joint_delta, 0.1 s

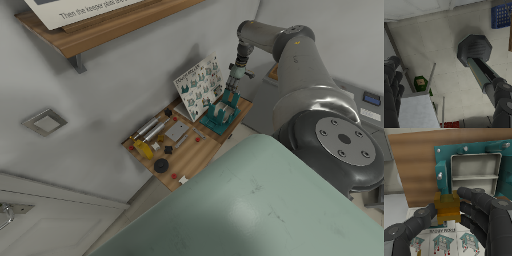R joints 94 59 -118 43 -74 20 -28, 520 -657 190, -1 1 -100, -26 97 1, 28, tips 0 -23 145, 23 22 147, 0 22 147, -23 21 146. L joints 21 147 -8 115 -83 57 -166, 295 467 578, 0 -2 -100, 0 -100 2, 126, tips 0 76 145, 23 -74 147, 0 -74 147, -23 -74 147. Torso joints 931. Base. Head -36 56. Camera 112 -44 765, 45 -32 -83, -59 -81 0

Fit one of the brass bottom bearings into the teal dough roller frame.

R473480494455520521488485t500516494i500491497m500491498r500493498 L503500498501499500499500 B500500500 E501500
